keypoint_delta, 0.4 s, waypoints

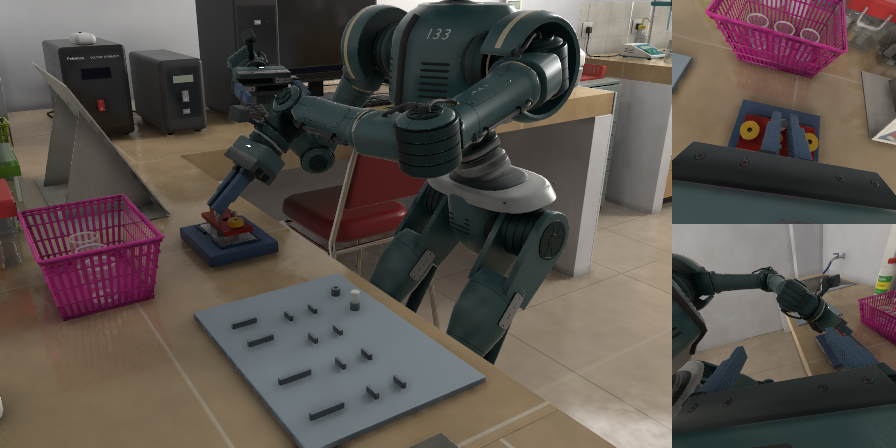R -115 206 1225, 41 20 -89, -90 -3 -43, 110. L -200 342 985, -62 69 -38, -52 0 85, 11. Base. Camera 421, 0 36 93, 100 1 0

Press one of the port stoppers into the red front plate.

R500500500 L499511500507502492497502509
